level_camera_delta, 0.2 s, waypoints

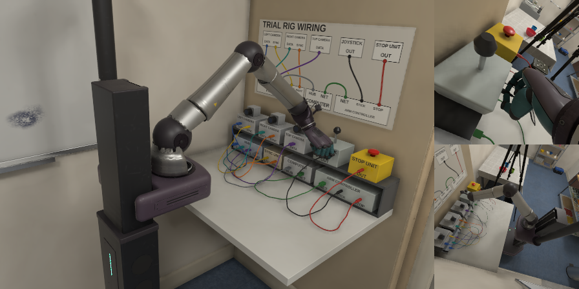R 436 528 1237, 14 98 13, 64 1 -77, 0, tips 17 37 106, 19 56 108, 7 45 62, -10 43 55, -22 42 51. Base. Camera 683, 1 36 93, 100 -4 0

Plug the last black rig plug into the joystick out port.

R500499498500499500508t500493501i499507500m500499503r500499502l501499502 B500500500
